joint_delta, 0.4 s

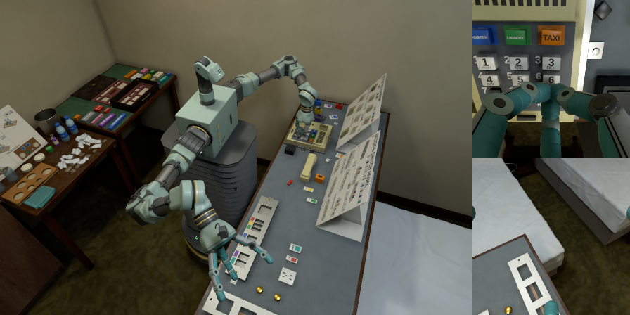R joints 152 82 -112 88 -142 91 -58, 484 -683 437, 76 -43 -49, -64 -63 -44, 142, tips 0 -82 147, 71 41 147, -71 41 147. L joints 95 63 -95 122 -123 107 -35, 405 306 80, 0 0 -100, 50 -87 0, 0, tips 0 6 147, 7 -4 147, -5 -4 147. Torso joints 288. Base. Camera 640 -960 1182, -32 62 -71, 91 41 -6

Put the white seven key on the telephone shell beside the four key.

R499499500499501499501500t500500500m500500500 L538436478401529502277527t500521500i517490500m482490500 B500500500
